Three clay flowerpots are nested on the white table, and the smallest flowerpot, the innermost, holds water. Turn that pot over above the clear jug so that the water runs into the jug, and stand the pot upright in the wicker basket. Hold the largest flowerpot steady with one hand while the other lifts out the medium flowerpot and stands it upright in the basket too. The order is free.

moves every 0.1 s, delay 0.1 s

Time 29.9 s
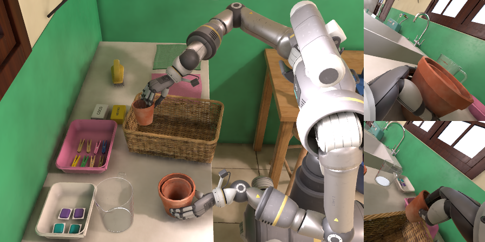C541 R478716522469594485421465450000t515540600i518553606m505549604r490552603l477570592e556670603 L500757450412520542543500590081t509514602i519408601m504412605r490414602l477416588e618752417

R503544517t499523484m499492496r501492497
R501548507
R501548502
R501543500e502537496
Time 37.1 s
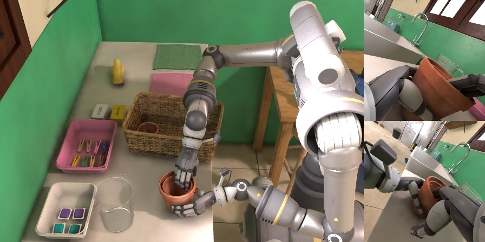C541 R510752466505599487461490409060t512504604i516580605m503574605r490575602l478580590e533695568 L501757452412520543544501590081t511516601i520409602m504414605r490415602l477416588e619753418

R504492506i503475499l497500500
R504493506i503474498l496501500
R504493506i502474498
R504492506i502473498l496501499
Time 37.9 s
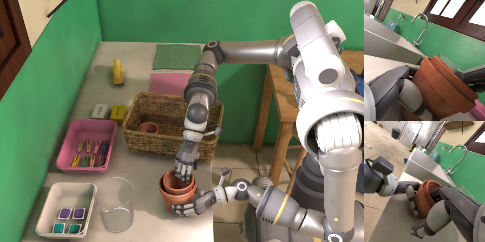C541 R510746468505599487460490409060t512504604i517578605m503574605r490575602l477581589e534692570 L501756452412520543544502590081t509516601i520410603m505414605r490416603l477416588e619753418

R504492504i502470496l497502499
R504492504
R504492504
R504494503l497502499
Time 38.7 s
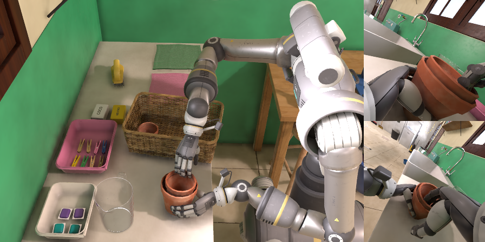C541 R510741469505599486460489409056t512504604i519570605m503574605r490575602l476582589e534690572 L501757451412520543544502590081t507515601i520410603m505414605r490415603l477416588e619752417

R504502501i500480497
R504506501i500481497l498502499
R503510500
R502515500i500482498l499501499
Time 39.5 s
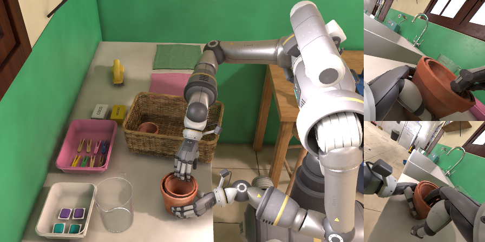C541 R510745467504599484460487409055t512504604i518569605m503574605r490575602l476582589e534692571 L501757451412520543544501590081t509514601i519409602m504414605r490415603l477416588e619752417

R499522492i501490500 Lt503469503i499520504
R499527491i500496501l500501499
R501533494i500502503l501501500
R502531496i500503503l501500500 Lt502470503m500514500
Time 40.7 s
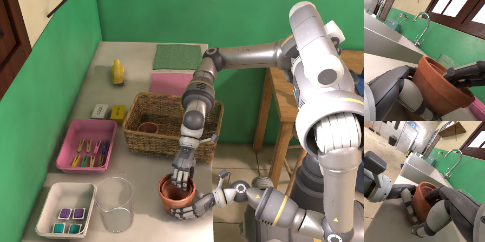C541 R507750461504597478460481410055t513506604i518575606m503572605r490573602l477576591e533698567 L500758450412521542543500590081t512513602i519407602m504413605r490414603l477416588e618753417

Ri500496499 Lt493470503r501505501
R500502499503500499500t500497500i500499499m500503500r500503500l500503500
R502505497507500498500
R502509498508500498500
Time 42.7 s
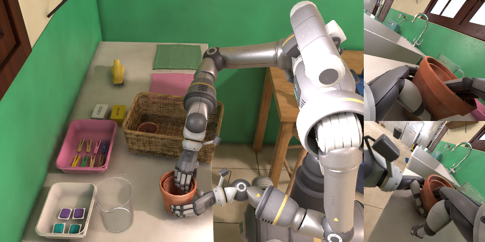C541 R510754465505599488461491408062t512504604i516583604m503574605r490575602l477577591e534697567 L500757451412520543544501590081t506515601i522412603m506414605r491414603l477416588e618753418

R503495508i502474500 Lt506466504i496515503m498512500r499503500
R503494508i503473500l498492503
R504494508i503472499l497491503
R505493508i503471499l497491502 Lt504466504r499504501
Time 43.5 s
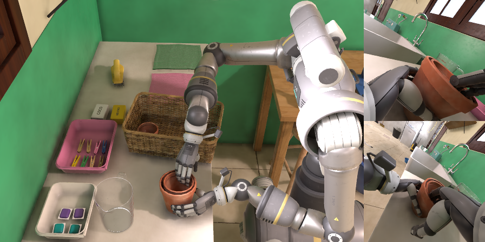C541 R510749468505599488461491409061t512504604i516580605m503575605r490575602l478572592e534694570 L501757452412521543544501590081t511516601i520412603m505414605r490416603l477416588e619753418

R504495507i503467497
R504498506i503466496
hold
Ri502465495
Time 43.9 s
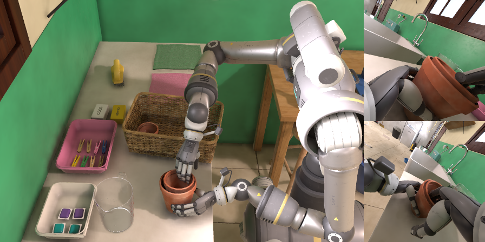C541 R511747469505599488460491409060t512504604i516579605m503575605r490575602l479572592e534693571 L501757452412521543544502590081t510516601i520413603m505415605r490415603l477416588e619753418

hold
R504499505l495497501
R504496506l495496501
R505493506
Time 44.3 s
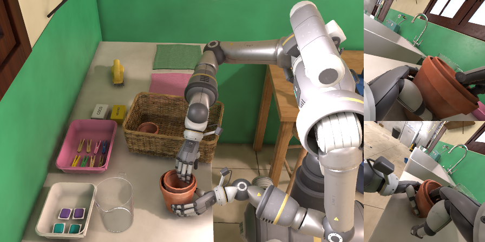C541 R511747469505599488460491409060t512504604i517579605m503574605r490575602l479572592e534693571 L501757452412520543544502590081t510516601i520413603m505415605r490415603l477416588e619753418

R505493506i502467495l495495501
R505494506l494495501
R504493505
R504492505
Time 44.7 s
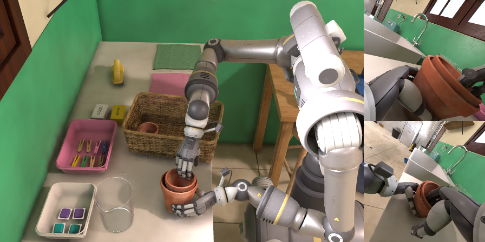C541 R511744470505599488460491409058t512504604i517575605m503574605r490575602l479570592e534691572 L501757452412520543544502590081t508516601i520413603m506414605r490415603l477416588e619753418

R504493504l494495501
R503497504i500474495l495496500
Ri500475495
Ri500477495
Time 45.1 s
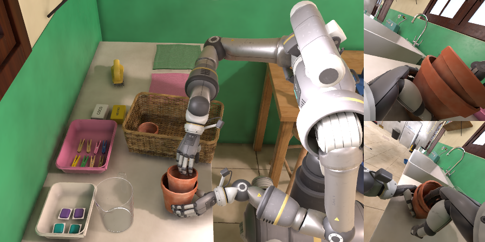C541 R511740470505599487460490409055t512504604i519569606m503574605r490575602l478566593e534689573 L501757452412520543544502590081t508515601i520413603m506414605r490415603l477416588e619753418

Rl494496501
Ri500480496
R503504503t500501500i499492499r500497500l498501500
R502504502502499498500t500503500i499498500m500497500l498505499
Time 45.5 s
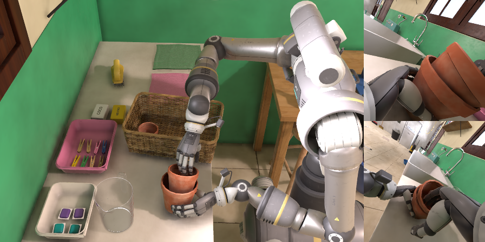C541 R511740470505599486460489409054t512504604i519568605m503574605r490575602l478565593e534689573 L501757452412520543544502590081t508515601i520413603m506414605r490415603l477416588e619753418

R501504500t500504500i499498500l499506499
R501503499502500499500t500505500i500499500m500495500r500497500l499504499
R501503499503500499500t500510500i500492500m500499500r500495500 Lt502468504i499516503m499513501r500504501
R501503499t501522497i500484499m500495499
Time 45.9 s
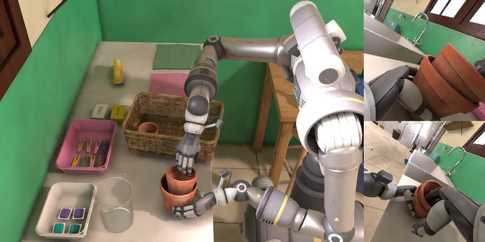C541 R511740469506599488460491409053t513508604i517574605m503572605r490572602l478573592e534689572 L501758451412521542544501590081t510514602i519412603m505414605r489414603l477416588e619753418

R500503498t502525496i500481499m500494499r500497500l499498501
R500503498502500499500t503529491i500477497m501492498r500495499l499497501 Lt501468503r501504501
R500503498t501512496i501483498m500496499l499498500
R500503499502499499500t501509496i501482497m500496499r500495499l499500500
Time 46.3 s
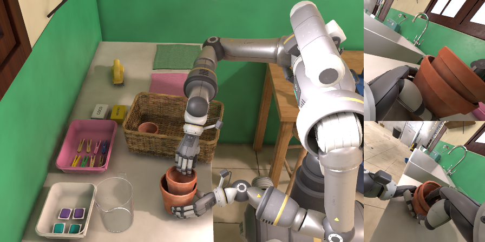C541 R511740468506599490460493409023t514533601i516568605m503567604r490568602l477572592e533688570 L501758451412521542544501590081t509514602i519412603m505413605r490414603l477416588e619753418

R501504499t499496502i501488498m500500501r500497500l500501500
R501504499t500501500i500485497m500498500r500499500l500499500 Lt501469503
R501504499501500499500t499495502i500489498m500501500r500503501l500499500
R500503499t500503499i500486498m500499500
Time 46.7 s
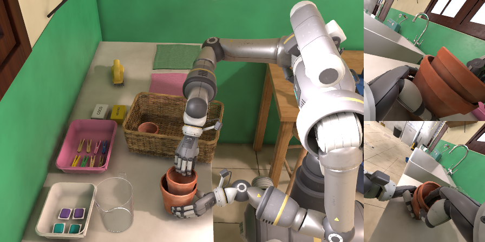C541 R510740467507599491461494408014t515538599i517564605m503565604r490564602l477571592e532688569 L501758451412521542543501590081t508513602i519412603m505413605r490413603l477416588e619753418

R500503499t501504498i500486498m500499500l500499500
R501502499t502515492i500476494m500487498r500495499l500499500
R501502500500499500500i500476494m500487498 Lt500470503i499517503
R501502500t501511494m500489498
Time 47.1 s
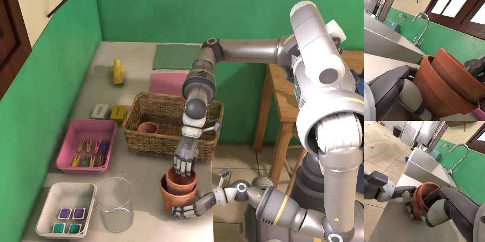C541 R510740466507599491460494408008t515541597i516561605m503562604r490566602l477569592e532688568 L501758451412521542543501590081t508513602i519412603m505413605r490413603l477416588e619753418

R502502501499500500500t501513493i501477493r500496500
R502502501t501515492i501477492m501491498r500496500 L498500497
Ri501477492
Rt501515491r500496500
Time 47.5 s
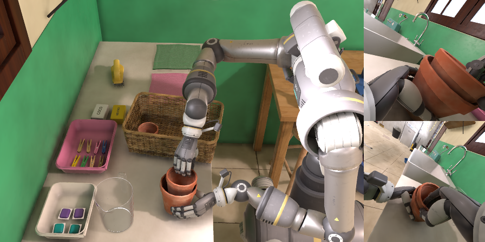C541 R510740466506599489460492409004t515541598i517558605m503557604r490559601l477569592e532689568 L501758451412521542543500590081t508513602i519412603m505413605r490413603l477416588e619753418

Lt499470503i500518503
hold
Rr500496499
R502502500500499500500
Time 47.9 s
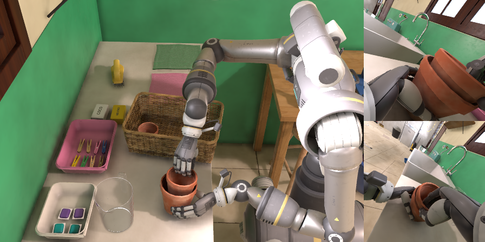C541 R509740466506599489460492409004t516541599i517558605m504557605r490558602l477569592e532689568 L501758451412521542543500590081t508513602i519412603m505413605r490413603l477416588e619753418

R501501499499499500500
R501500498499500500500
R501498497498500500500
R501497497497499500500t500517489
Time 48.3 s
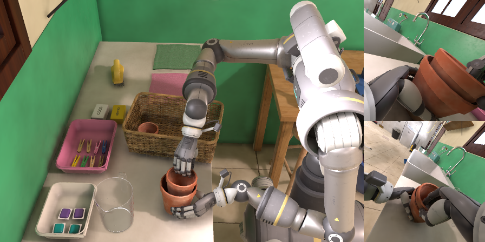C541 R509740465505599487460490409004t516541599i518557605m504556605r490557602l477569592e532689568 L501758451412521542543500590081t508513602i519412603m505413605r490413603l477416588e619753418

R500496497497499501500t500519489i499477492m499491497
R500494497497500501500 Lt497470503
R500493497496500501500
R499493498496500502500t500520488m500491497
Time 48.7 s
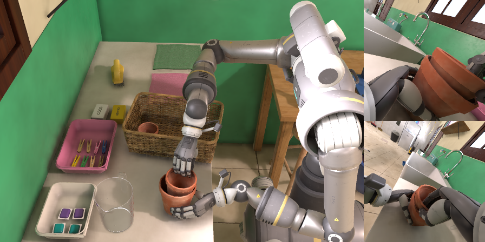C541 R509739464504598483461486409002t516541599i517555606m503555605r490556601l477569592e533690569 L500758450412521542543500590081t508513602i519411603m505413605r490413603l477416588e619753418

R499493498496500502500
R500491498495499502500
R500490498495499502500i500477491m501490496
R500489498497500501500
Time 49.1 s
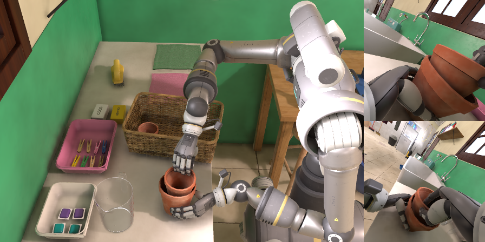C541 R508736463501597476462478410000t516542599i517555606m503555605r490556601l477569592e534691570 L500758450412521542543500590081t508513602i519411603m505413605r490413603l477416588e619753418

R499490499t498512493i500481493m501492496r500499500 Lt496471503i500519504m500514500
R499488499t498510494i500482494m500493497e498489499
R499484498500500501500
R499481498500500503500t499513492i501480492m500492496r501498500
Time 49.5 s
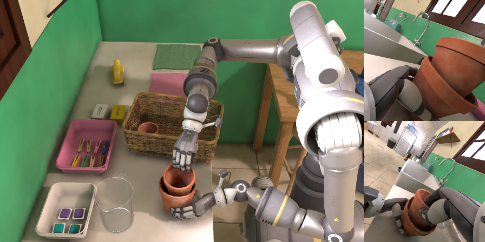C541 R508731462500596474462476411000t516543599i516555606m503555605r489556602l477569592e533689571 L500758450412521542543500590081t508513602i519411603m505413605r490413603l477416588e619753417

R499479500501501506500t499516490i501478491m501491496
R499478502501501508500t499517490m501490496r500497500
R499478502501501509500m501491496
R499481502501501508500t499520487i494483492m500491496r500495499
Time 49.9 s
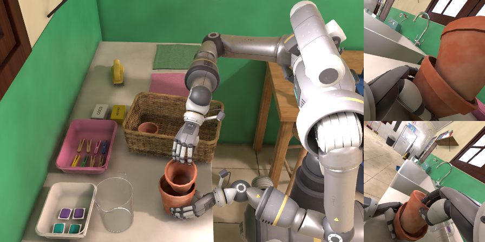C541 R507721462490596475464473411000t517541599i523550605m504553605r491557603l477570592e533683571 L500757450412521542543500590081t507513602i519411603m505413605r490413603l477416588e619752418

R499486501501501507500t498520488r500494498
R499492501t499521486i494482492
hold
R500499500500500501500
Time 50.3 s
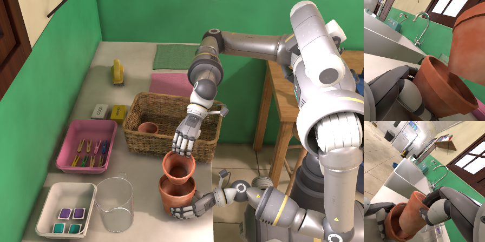C541 R507716463482595476465471411000t516542599i520551605m503553605r490555602l477569592e533681572 L500758450412521542543499590081t507513602i519411603m505413605r490413603l477416588e618752418

hold
Rt499520488
R500498501
R500495504499501500500
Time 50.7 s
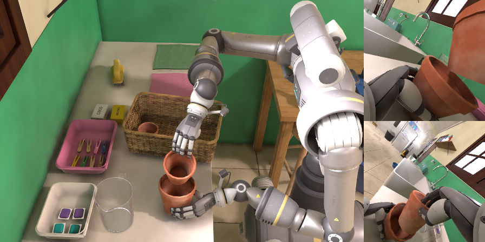C541 R507716463481595477465471411000t517541599i522551605m504553605r491555602l477569592e533681572 L500758450412521542543499590081t507513602i519411603m505413605r490413603l477416588e618752418

R500489509499503499500
R500482515499506499500t499521487i494481492
R500480523499508498500
R501483531499509498500
